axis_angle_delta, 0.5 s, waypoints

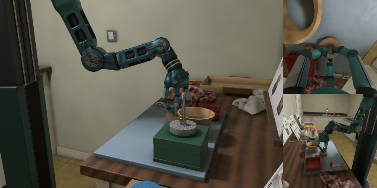R 519 -70 70, 0 -1 -100, -77 64 0, 15, tips 0 -15 152, 14 8 152, -14 8 152. Base. Camera 411 -966 380, -3 96 -27, 100 2 -2

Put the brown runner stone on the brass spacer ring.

position: 0.0 0.0 1.5; rotation: -0.60 -0.79 -0.15 0.1; gripper: 0.0; thumb: 0.0 1.8 -1.0; index: -2.4 -1.3 -1.6; middle: 2.6 -1.4 -1.7
base: 0.0 0.0 0.0
